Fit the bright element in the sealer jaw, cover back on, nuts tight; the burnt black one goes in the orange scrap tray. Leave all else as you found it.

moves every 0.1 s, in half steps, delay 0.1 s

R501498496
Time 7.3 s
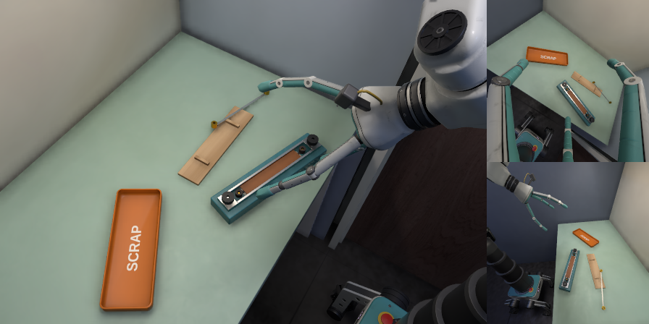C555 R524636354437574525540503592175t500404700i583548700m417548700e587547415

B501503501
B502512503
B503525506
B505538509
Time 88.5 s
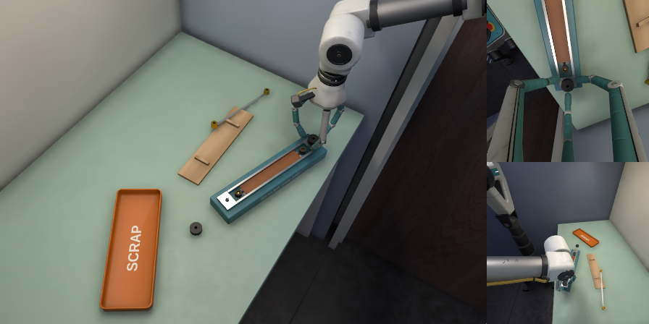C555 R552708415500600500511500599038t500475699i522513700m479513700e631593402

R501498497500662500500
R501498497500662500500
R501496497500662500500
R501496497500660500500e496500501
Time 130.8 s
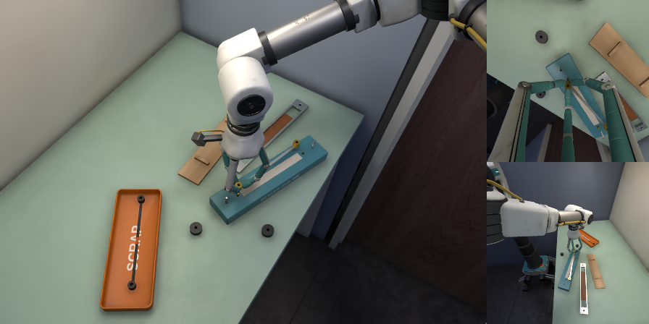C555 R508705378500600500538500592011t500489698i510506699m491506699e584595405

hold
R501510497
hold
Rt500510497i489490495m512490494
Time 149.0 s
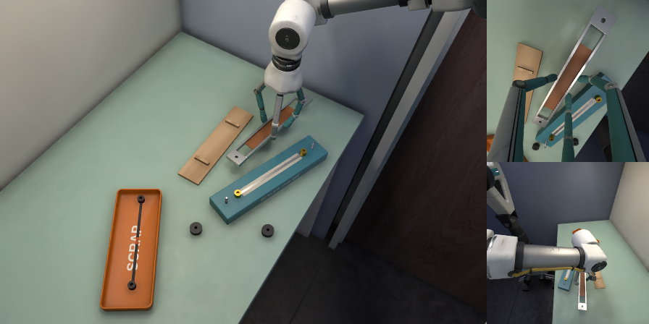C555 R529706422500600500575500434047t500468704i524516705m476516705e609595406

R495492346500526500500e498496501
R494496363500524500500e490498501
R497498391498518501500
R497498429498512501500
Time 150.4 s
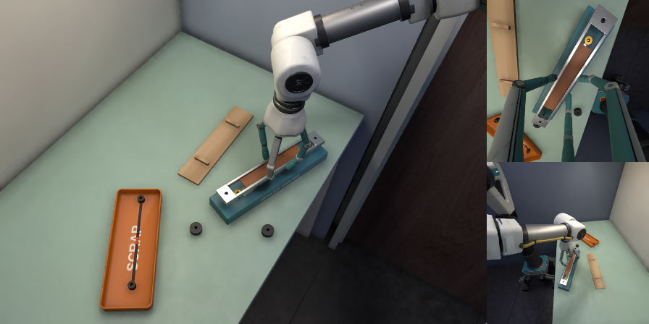C555 R528704392500600500562500421047t500468704i524516705m476516705e608593406

R501516496
R501514497
hold
hold
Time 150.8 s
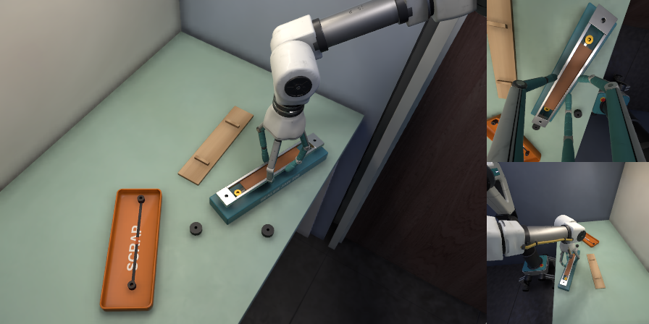C555 R528706391500600500562500421047t500468704i524516705m476516705e608594406

hold
hold
R499504498
R499512498
R501520497
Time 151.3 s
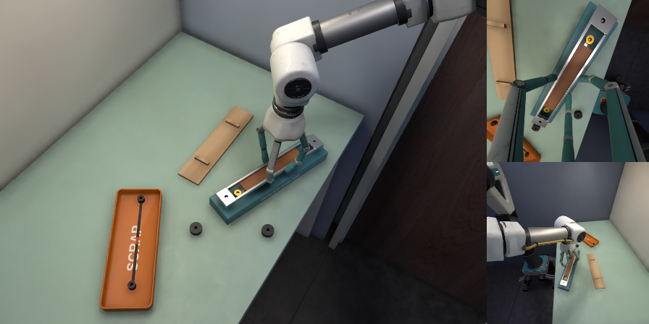C555 R528707392499600500562500421047t500468704i524516705m476516705e607595406

R501520497
R501514496
hold
hold
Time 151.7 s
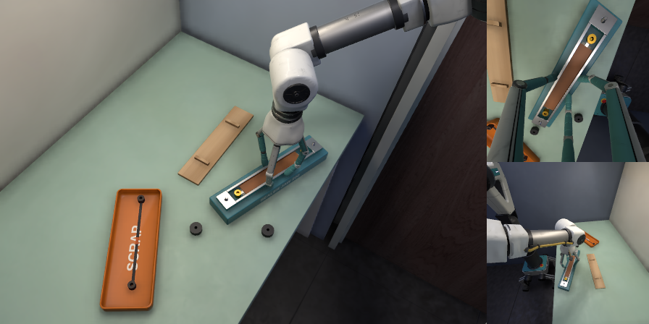C555 R528710392500600500562500421047t500468704i524516705m476516705e606596406

R501498497
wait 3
Rt500511498i496493499m503493499
R501496497500498500500t500504500i499498500m501498500
Rt500499500i501500500m499500500
Rt500499500i501500500m499500500
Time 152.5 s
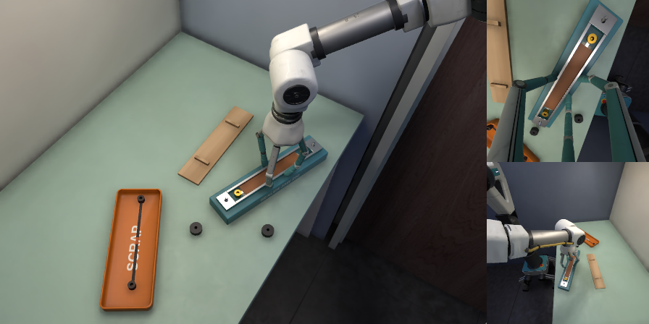C555 R528711392500600500562500422048t500467704i524516705m476516705e606596406

Rt500498499i502501499m498501499
R499492498t500498499i503501499m497501499
R499472496t500498499i505502499m495502499
R500450494502494499500t500499497i504500497m496501497
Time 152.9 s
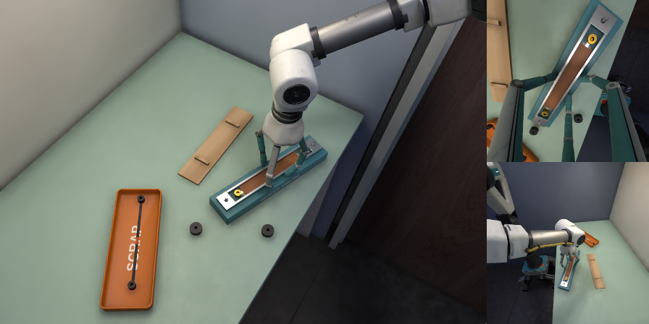C555 R528711392500600500563500422053t500465704i526518704m474517704e606596406

R497440480502466499500t500497497i505501497m496501497
R495444461500432500500t500494497i507502497m494503497
R492460446500398500500t500490498i510505498m491505498e490484501
R493478435499376498500t500494499i507504499
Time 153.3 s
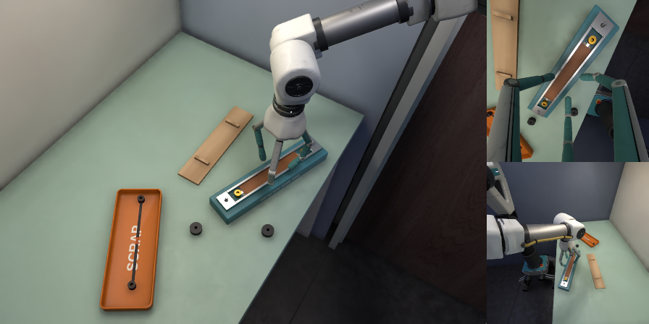C555 R528703390499600500573501432063t500461700i532519701m468519701e608594406

R491490429499364498500t500498500
R490494425500360500500t500501500m499500500
R492496425500358500500t500501500i500499500e466496501
R492498425500358500500e462496500
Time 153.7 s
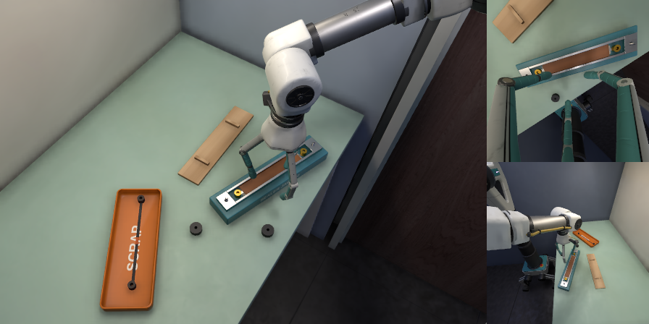C555 R527701380500600500600500494077t500455700i539523700m461523700e604592406

R492498425500356500500e458492499
R490498425500358500500i499500500
R491498429500362500500
R492502433500374500500
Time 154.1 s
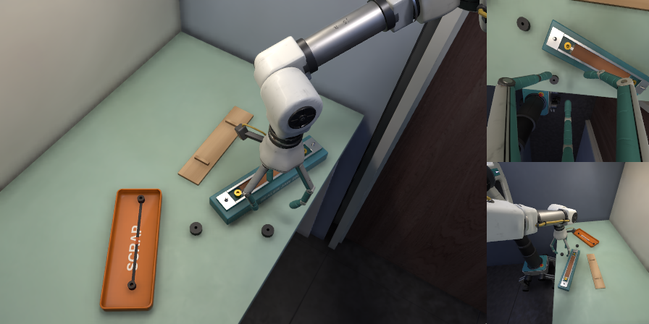C555 R525701368500600500576500565077t500455699i539522700m461522700e596591406

R495514449500402500500
R496528463500434500500
R497526480500464500500
hold
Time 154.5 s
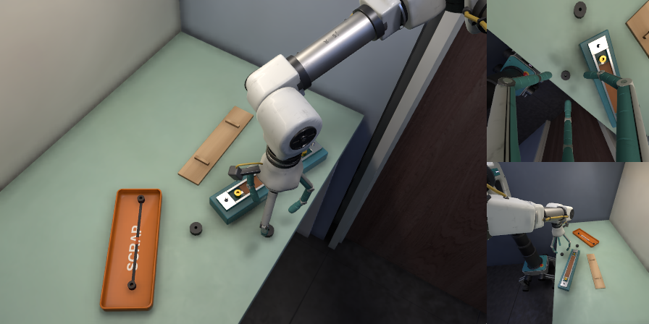C555 R524702360500600501527500596077t500455699i538522700m461522700e590592406

hold
hold
hold
R503518497t500503500i497498500m502498500
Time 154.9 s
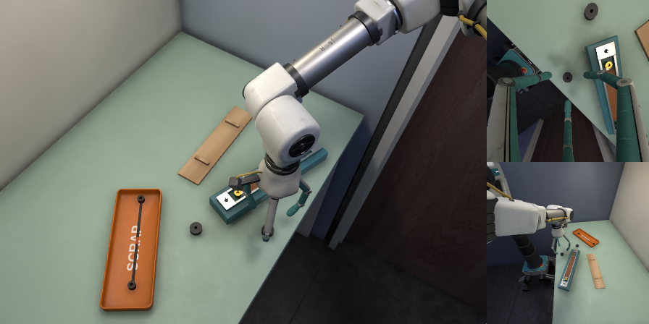C555 R524705359500600500520500598077t500455699i538522700m461522700e588593406

R503536497t500508500i492496500m507496500
R503554497t500512500i489494500m511494500e489520497
R501562497t500501500i498499500m502499500
R502560499500500500500t500510498i487492497m513493497
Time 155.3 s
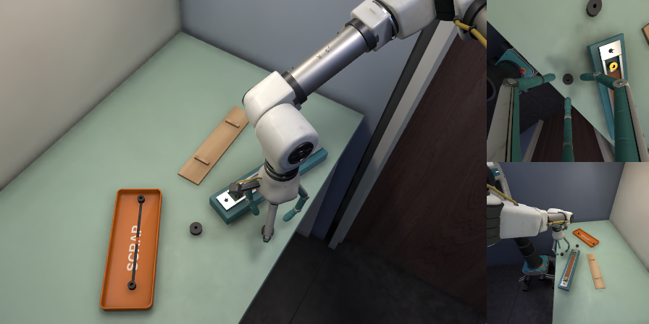C555 R524710359500600500520500598057t500465700i530517700m470518700e587595405

R503552497t500503500i497498500m502499500
R501534497t500504500i498499500m503498500
Rt500508499i491495498m510494498
Rt500501500i501501500m500500501
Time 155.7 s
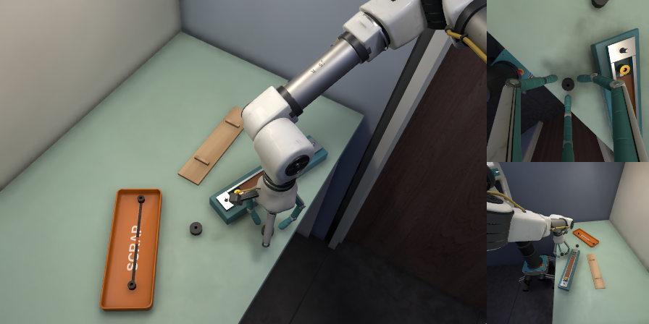C555 R524718359500600500520500598048t500469699i525515699m474515699e585599404

Rm497502501
hold
Rm498501500
Rt500502500i498498500m503498500
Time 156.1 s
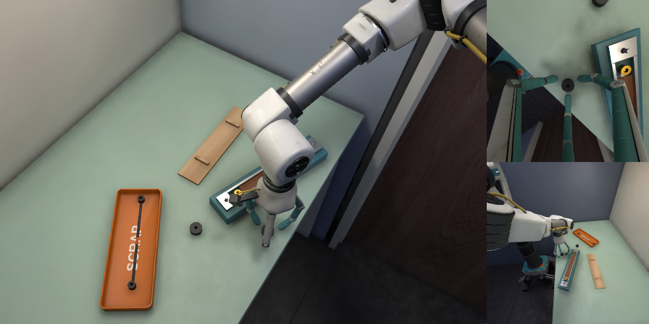C555 R524719359500600500520500598048t500470699i526515699m474515700e584599404

Rt500504500i496497500m504497500
Rm504497500
Rt500504500i496498500m504498500
Rt500504500i496498500m505498500
Rt500504500i496498500m505498500
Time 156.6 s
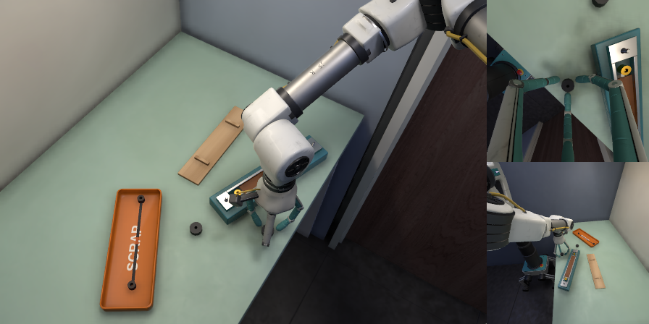C555 R524719359500600500520500598038t500474699i522512699m478512700e584599404

Rt500504500i496498500m504497500
Rt500504500i496498500m504497500
R501498497500498500500t500504500i496498500m504497500
Rt500504500i496498500m505498500
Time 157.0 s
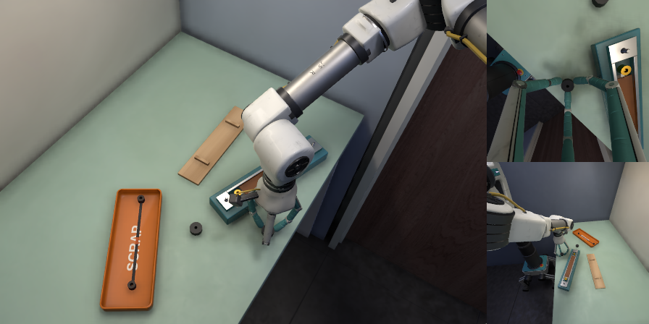C555 R524719359500600500520500598026t500480699i517510699m484509700e584599404

Rt500502499i496498498m505498498
Rt500508497i488493495m512493495
R499494498t500514495i481489492m519488491
R499476498t500516495i480489492m520488491
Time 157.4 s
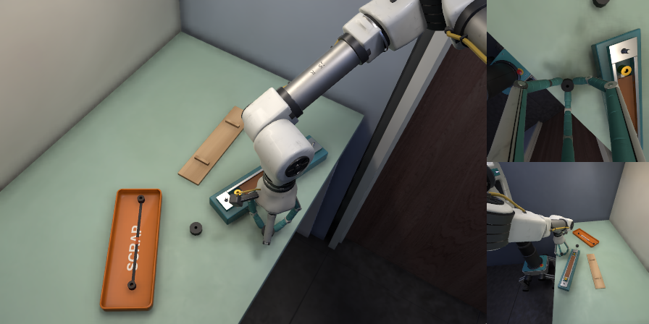C555 R524719359500600500519500598023t500481699i516509699m485508699e585599404

R499448498t500515495
R501412497500498500500
R506386504500494500500
R522390533500478500500e573446509
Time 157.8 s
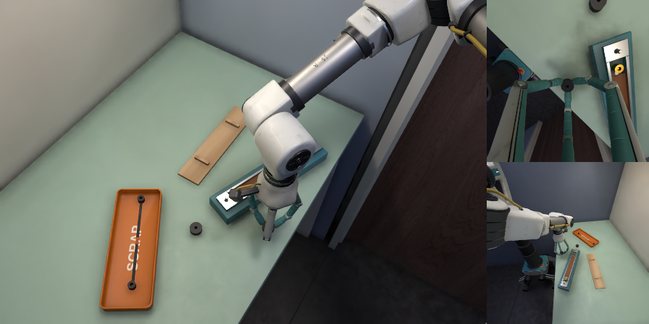C555 R524713359500600500519500598022t500482698i515508699m486508699e587597405

R539410567500458500500
R557442599500438500500
R567466619500426500500
R572484628499420498500
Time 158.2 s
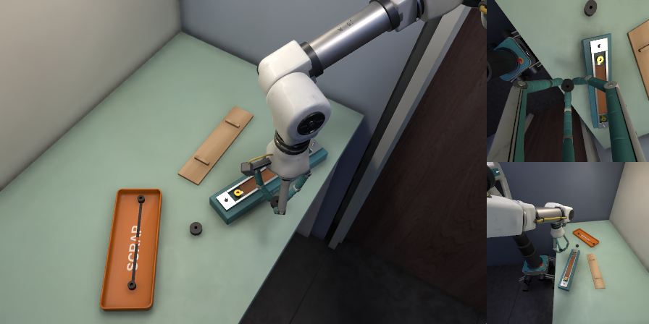C555 R529698367499600500501500600021t500482698i515508699m486508699e600589407

R574492633501416497500
R575492635502416499500
R575492635502416499500
R572494628500420500500
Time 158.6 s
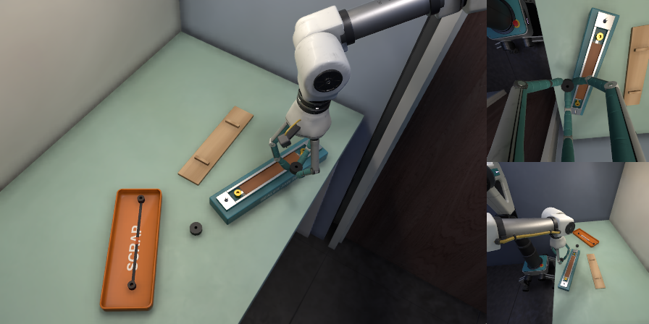C555 R540696388500600500459500591021t500482698i515508699m486508699e620589405

R566494615500426500500
R553496596502438499500
R541494571502452499500t500514496i480490493m519487492
R525496544502470499500
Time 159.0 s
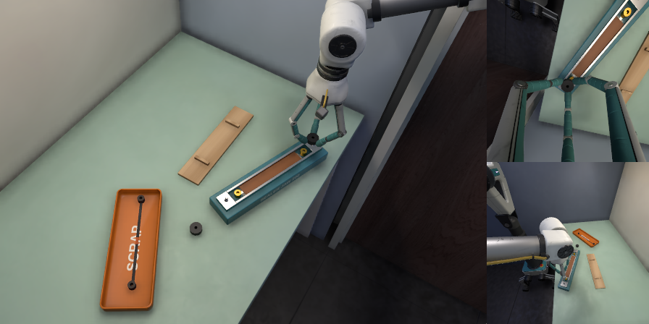C555 R550696407500600499427500568021t500482698i515508699m486508699e633590401

R513496521
hold
hold
hold
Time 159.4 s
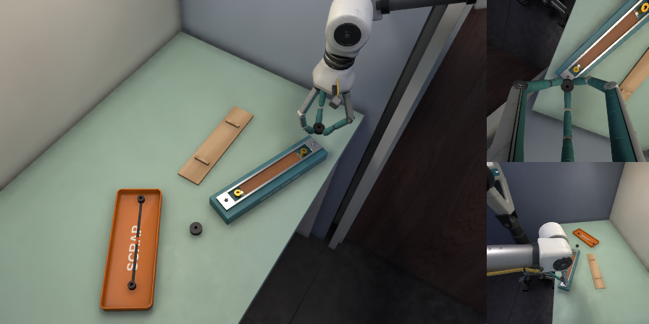C555 R553696413500600500418500558021t500482698i514508699m485508699e635590400

hold
R499520498
R497542499e480500509
R497558499e473504509
R499558498e472504510
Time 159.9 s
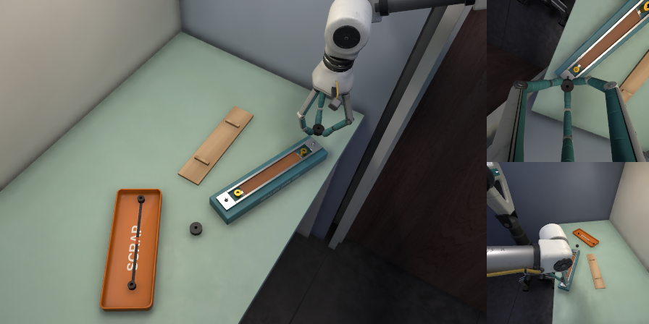C555 R553698414500600500418500558021t500482698i514508699m485508699e634590401

R499548496
R501538497
R501522497
R501510497
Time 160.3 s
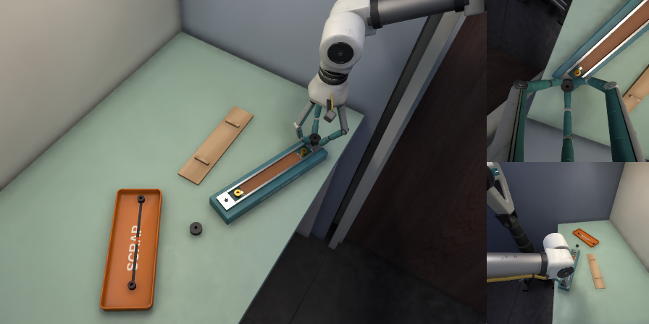C555 R553707414500600500418500558021t500482698i514508699m485508699e630591402

hold
hold
R501498497500518500500
R501498497500542500500
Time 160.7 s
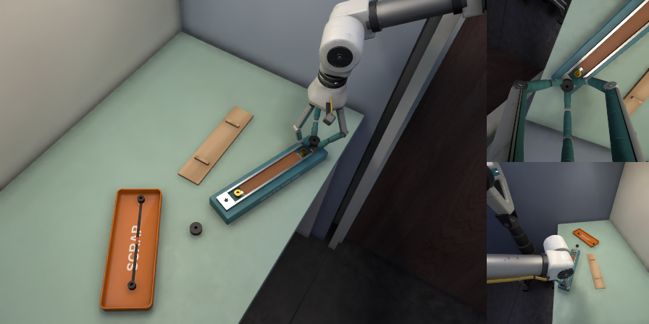C555 R553708414500600500418500558021t500482698i514508699m485507699e629591402

R501498497500582500500
R501498497500616500500
R501498496500640500500
R501498496500650500500e499496503
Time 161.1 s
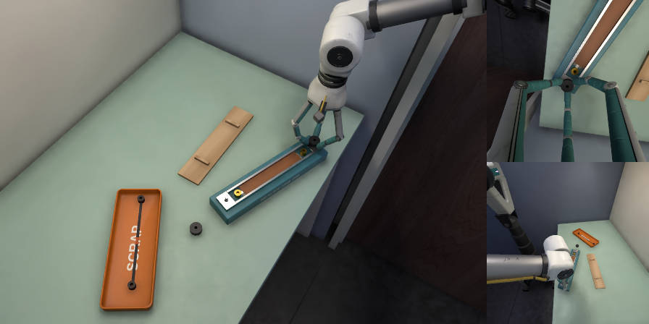C555 R553708414500600500443500582021t500482698i514508699m486508699e630591402

R499498496500654500500
R499498496500656500500
R499498496500656500500
R499498496500658500500
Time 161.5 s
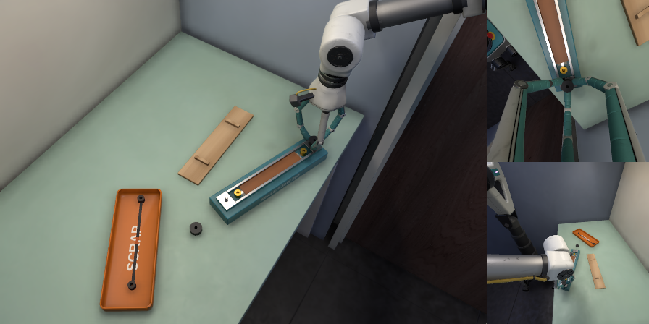C555 R553708414500600500521500598021t500482698i514509699m485508699e630591402

R499498496500658500500
R499498496502658499500
R499498496502656499500e498500501
R499498496500656500500
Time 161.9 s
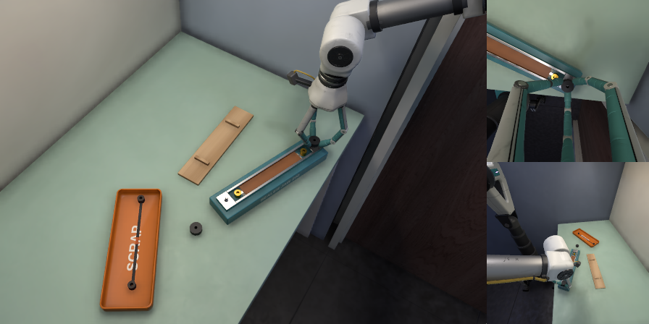C555 R553708414500600500587500549021t500483698i514509699m485508699e630592402

R499498496501656502500
R497500497501658502500
R497498497500658500500
R497500497500658500500e497496503
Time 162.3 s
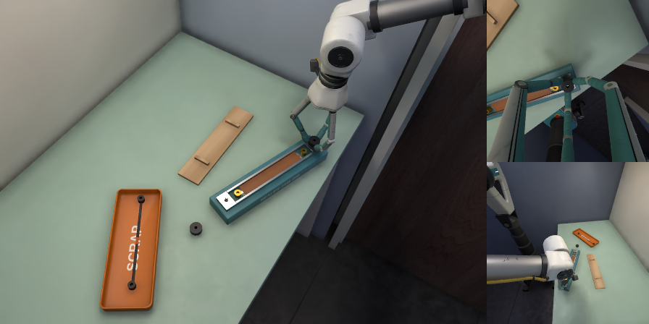C555 R553708414500600500595500468021t500483698i515509699m486509699e630592402

R497498497500658500500
R497498499500658500500
R499500498500656500500
R499500498500656500500
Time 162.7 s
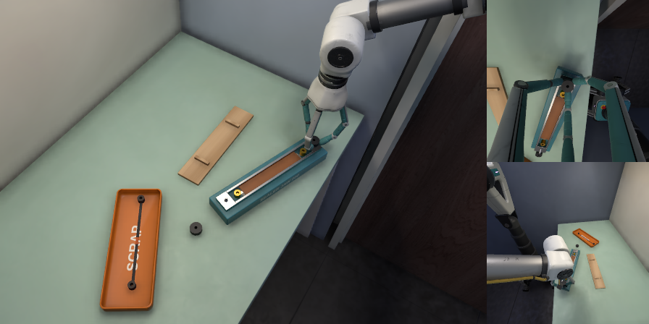C555 R553708414500600500538500408021t500483698i515509699m486509699e630591402

R499498498500656500500
R499500498500658500500
R499500498500658500500e496500501
R499500498502656499500
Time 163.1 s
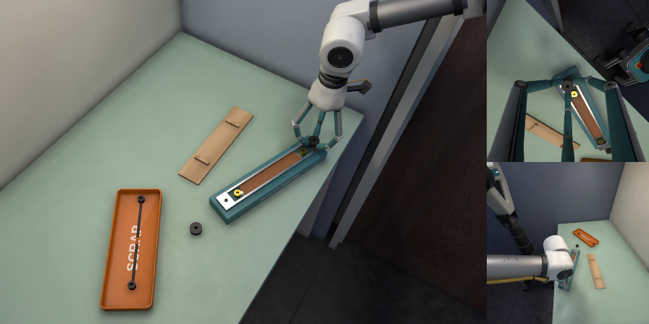C555 R553708414500600500457500410021t500483698i515509699m486508699e630592402

R499498498500644500500
R499498498500624500500
R501498497500586500500
hold
